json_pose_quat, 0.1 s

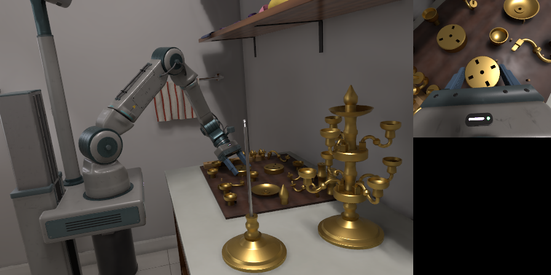R 571 143 30, 41 -53 -74, -80 -60 -1, 79. Base. Camera 209 -1083 479, 18 96 -23, 97 -21 -10
{"arm": {"position": [0.571, 0.143, 0.030], "rotation": [0.157, 0.835, -0.417, 0.324], "gripper": 0.079}, "base": [0.000, 0.000, 0.000]}

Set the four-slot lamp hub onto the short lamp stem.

{"arm": {"position": [0.568, 0.135, 0.069], "rotation": [0.160, 0.831, -0.424, 0.323], "gripper": 0.068}}
